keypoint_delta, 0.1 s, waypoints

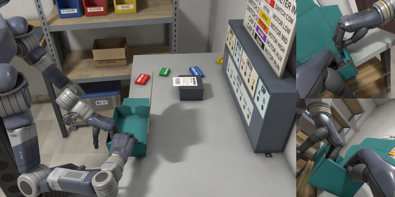R -119 749 704, 20 69 70, 11 -72 68, 0, tips 11 65 114, 19 52 124, 1 52 126, -13 55 123, -30 55 111. L -185 780 728, 15 96 -23, -98 17 7, 47, tips 15 8 124, 21 -55 126, 4 -54 126, -12 -54 122, -28 -61 109. Base. Camera 1614, -3 61 79, 100 4 0

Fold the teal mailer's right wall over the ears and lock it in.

R506520505488508496491502502t508509494i501485493m503490495r501493498l502494498 L502502499504498502494500502t500495501i500501499m500501499r500505500l501510500 B500500500
